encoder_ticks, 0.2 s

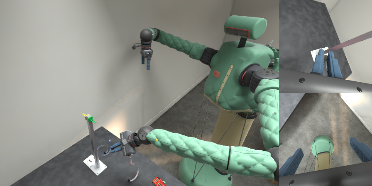R joints 109 54 -90 118 -73 98 -114, 646 -223 1321, 0 0 -100, 0 -100 0, 110. L joints 79 51 -90 96 48 -35 76, 970 247 1066, 75 -31 -58, -3 -90 44, 10. Torso joints 787. Camera 1009 829 1737, -25 -83 -50, -96 28 1
3294,2662,1024,3396,1221,3164,749,110,2948,2630,1023,3144,2591,1654,2914,10,787

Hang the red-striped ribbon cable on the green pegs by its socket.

3293,2662,1024,3396,1221,3164,749,110,2958,2640,1022,3143,2578,1740,2856,0,787
